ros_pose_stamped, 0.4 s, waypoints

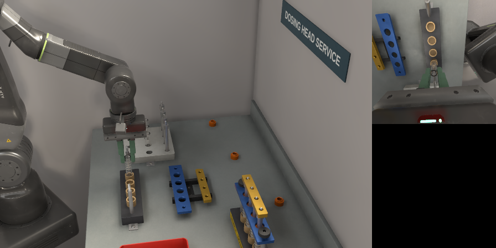R 301 -223 102, 0 0 -100, -83 56 0, 17. Camera -255 -1082 809, 58 64 -51, 73 -68 -2
pose: {position: {x: 0.3009, y: -0.2226, z: 0.1019}, orientation: {x: 0.468, y: -0.884, z: -0.001, w: 0.002}}
gripper: {position: 0.0171}

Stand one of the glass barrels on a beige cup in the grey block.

pose: {position: {x: 0.3005, y: -0.2222, z: 0.0924}, orientation: {x: 0.468, y: -0.884, z: 0.000, w: 0.002}}
gripper: {position: 0.0119}
